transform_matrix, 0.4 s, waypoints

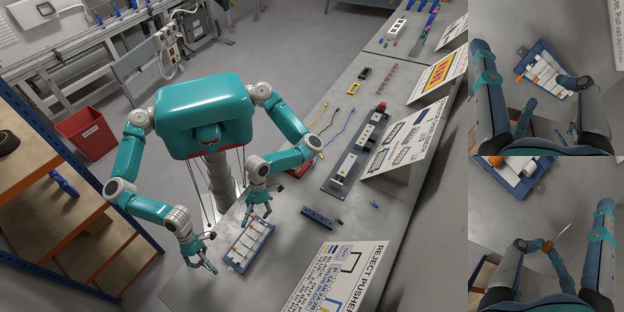R 609 -141 82, 40 10 -91, 59 -79 17, 9, tips 0 -11 123, 90 0 114, 0 11 123, -88 0 115. L 497 114 115, 34 -11 -93, 73 65 19, 46, tips 0 29 123, 94 0 110, 0 -30 123, -96 0 108. Camera 926 14 995, -64 7 -76, 22 97 -11
right matrix: 0.698 0.595 0.399 0.609 0.610 -0.786 0.105 -0.141 0.375 0.170 -0.911 0.082; gripper: 0.009; thumb: 0.000 -0.011 0.123; index: 0.090 0.000 0.114; middle: 0.000 0.011 0.123; ring: -0.088 0.000 0.115
left matrix: -0.588 0.735 0.339 0.497 0.751 0.651 -0.110 0.114 -0.301 0.190 -0.934 0.115; gripper: 0.046; thumb: 0.000 0.029 0.123; index: 0.094 0.000 0.110; middle: 0.000 -0.030 0.123; ring: -0.096 0.000 0.108

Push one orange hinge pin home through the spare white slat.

right matrix: 0.744 0.621 0.247 0.536 0.606 -0.783 0.143 -0.061 0.282 0.043 -0.958 0.057; gripper: 0.000; thumb: 0.000 -0.008 0.121; middle: 0.000 0.006 0.121; ring: -0.091 0.000 0.112
left matrix: -0.580 0.705 0.408 0.437 0.762 0.647 -0.033 0.234 -0.288 0.292 -0.912 0.169; index: 0.097 0.000 0.108
